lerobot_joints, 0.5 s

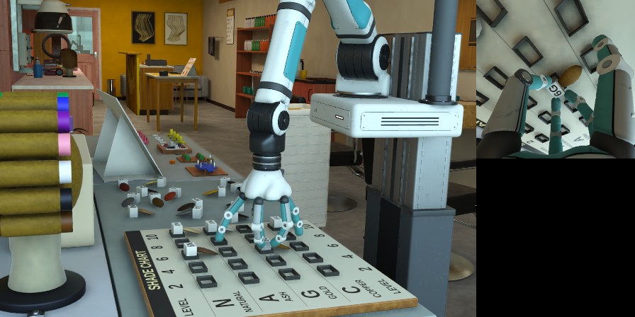R joints -44 43 114 1 23 -52, 393 328 46, 0 0 -100, -9 100 0, 32, tips 0 -24 145, 89 -29 145, 14 20 146, -14 20 146, -89 -29 145. Torso joints 835. Base. Camera 684 1479 433, -19 -96 -18, -98 19 2
{"j1.pos": -44.3, "j2.pos": 43.2, "j3.pos": 113.6, "j4.pos": 0.8, "j5.pos": 23.1, "j6.pos": -51.7, "grip.pos": 21, "thumb_x.pos": 0.0, "thumb_y.pos": -24.2, "thumb_z.pos": 144.9, "index_x.pos": 89.1, "index_y.pos": -29.1, "index_z.pos": 144.7, "middle_x.pos": 13.9, "middle_y.pos": 20.1, "middle_z.pos": 145.8, "ring_x.pos": -13.8, "ring_y.pos": 19.7, "ring_z.pos": 145.6, "little_x.pos": -89.5, "little_y.pos": -29.0, "little_z.pos": 144.5, "t1.pos": 834.8, "forward.pos": 0.0, "left.pos": 0.0, "turn_left.pos": 0.0}

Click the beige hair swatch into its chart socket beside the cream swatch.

{"j1.pos": -39.0, "j2.pos": 38.5, "j3.pos": 115.5, "j4.pos": 0.6, "j5.pos": 26.1, "j6.pos": -54.1, "grip.pos": 28, "thumb_x.pos": 0.0, "thumb_y.pos": -31.2, "thumb_z.pos": 145.5, "index_x.pos": 105.6, "index_y.pos": -34.1, "index_z.pos": 134.9, "middle_x.pos": 17.9, "middle_y.pos": 24.4, "middle_z.pos": 145.9, "ring_x.pos": -17.1, "ring_y.pos": 24.1, "ring_z.pos": 145.6, "little_x.pos": -105.9, "little_y.pos": -34.0, "little_z.pos": 134.8, "t1.pos": 834.8, "forward.pos": 0.0, "left.pos": 0.0, "turn_left.pos": 0.0}
